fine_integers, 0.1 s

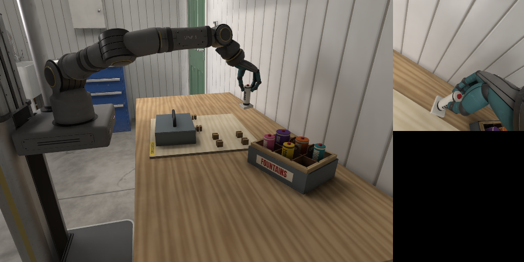R 678 -90 178, 7 17 -98, 98 -17 4, 18, tips 13 23 104, 18 53 106, 4 54 105. Base. Camera 306 -885 370, 20 90 -39, 97 -22 -1
67842,-8995,17815,-23271,-19704,-2523,1819,1251,2265,10447,1843,5296,10573,380,5392,10548,0,0,0

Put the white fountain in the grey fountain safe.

68021,-14003,19582,-21046,-21628,-2931,330,1355,2960,10292,1797,4801,10434,384,5211,10494,-2,0,-2
